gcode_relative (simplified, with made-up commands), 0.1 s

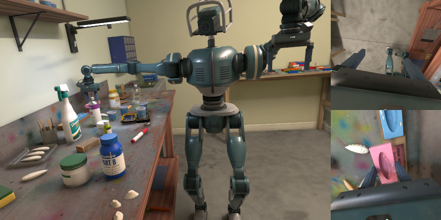R 76 -772 83, 1 0 -100, 5 -100 0, 51. L 416 274 271, 0 0 -100, 0 -100 0, 110. Base. Camera 1269 13 392, -93 -23 -29, -21 97 -10

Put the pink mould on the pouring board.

T1 G91 G1 X-4.7 Y-12.3 Z-7.6 A0.0 B0.0 C0.0 S50.0
